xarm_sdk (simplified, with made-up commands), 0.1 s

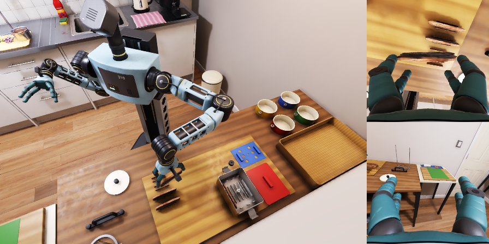R 306 -353 1091, 86 50 -14, 52 -83 19, 112, tips 19 -66 131, 19 66 131, -19 66 131, -19 -66 131. L 392 373 965, 1 0 -100, 82 -57 0, 111, tips 19 63 131, 19 -65 131, -19 -44 134, -19 44 134. Base. Camera 646 543 1706, -57 -22 -79, -36 93 -1
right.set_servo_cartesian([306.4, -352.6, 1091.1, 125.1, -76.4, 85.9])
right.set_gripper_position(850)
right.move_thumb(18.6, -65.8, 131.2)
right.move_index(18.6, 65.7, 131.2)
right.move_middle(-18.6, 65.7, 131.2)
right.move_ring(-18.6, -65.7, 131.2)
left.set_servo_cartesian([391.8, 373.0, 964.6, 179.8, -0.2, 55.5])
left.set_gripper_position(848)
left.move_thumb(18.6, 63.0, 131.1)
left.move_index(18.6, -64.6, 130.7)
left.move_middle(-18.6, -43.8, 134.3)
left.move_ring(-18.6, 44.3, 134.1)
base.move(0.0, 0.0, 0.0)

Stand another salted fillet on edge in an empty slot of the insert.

right.set_servo_cartesian([306.3, -352.1, 1091.3, 125.3, -76.3, 85.7])
left.set_servo_cartesian([374.2, 437.4, 974.9, 179.8, -0.1, 70.5])
left.set_gripper_position(736)
left.move_thumb(18.7, 52.9, 133.4)
left.move_index(18.6, -46.9, 134.4)
left.move_middle(-18.6, -43.5, 134.3)
left.move_ring(-18.6, 43.9, 134.2)
base.move(-0.1, 0.0, 0.0)
